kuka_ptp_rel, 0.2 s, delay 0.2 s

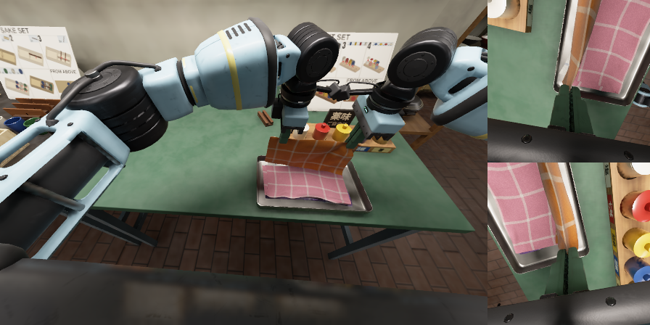R joints 120 49 -80 102 88 -98 -36, 534 -262 146, 8 -1 -100, 100 -2 8, 2. L joints 123 -4 -83 68 86 -96 -20, 539 -82 147, 7 0 -100, -100 3 -7, 2. Torso joints 364. Base. Head 4 52. Camera 204 5 458, 61 4 -79, 7 -100 0

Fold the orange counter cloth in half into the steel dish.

R: PTP_REL {A1 0.67, A2 -2.59, A3 0.19, A4 -5.53, A5 1.02, A6 -1.72, A7 -2.79}
R: GRIP(3.1)
L: PTP_REL {A1 0.73, A2 -2.53, A3 0.65, A4 -7.65, A5 0.74, A6 -1.19, A7 -4.93}
L: GRIP(3.0)
